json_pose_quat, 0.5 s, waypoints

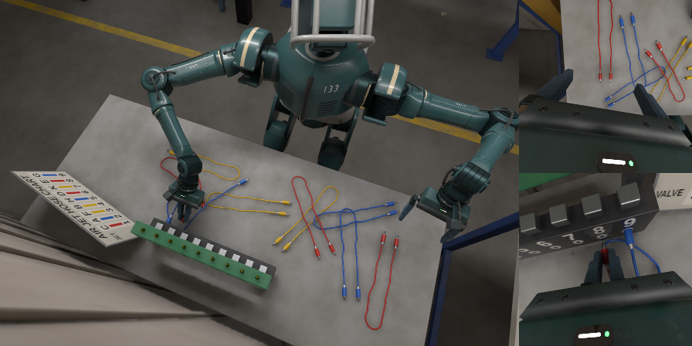R 565 -276 860, 61 -1 -79, -1 -100 1, 13. L 376 427 1038, 35 -5 -93, -19 -98 -1, 110. Base. Camera 744 116 1935, -36 -18 -91, -37 93 -3
{"right": {"position": [0.565, -0.276, 0.860], "rotation": [0.006, 0.947, -0.004, 0.322], "gripper": 0.013}, "left": {"position": [0.376, 0.427, 1.038], "rotation": [0.011, 0.979, -0.093, 0.181], "gripper": 0.110}, "base": [0.000, 0.000, 0.000]}

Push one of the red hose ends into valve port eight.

{"right": {"position": [0.578, -0.276, 0.861], "rotation": [0.004, 0.946, -0.004, 0.323], "gripper": 0.000}, "left": {"position": [0.375, 0.427, 1.038]}}
